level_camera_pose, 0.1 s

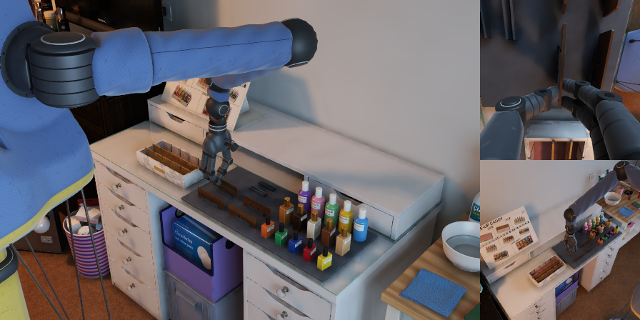R -88 1068 1673, -4 100 -3, -69 -5 -72, 0, tips 0 -11 176, 15 10 178, -15 10 177. Base. Camera 1136, -1 51 86, 100 1 0
R478767668496600497431495428000t500500500i500500500m500500500 B500500500

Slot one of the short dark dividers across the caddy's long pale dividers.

R477761669496600497427495432000t500522488i500481491m500484492
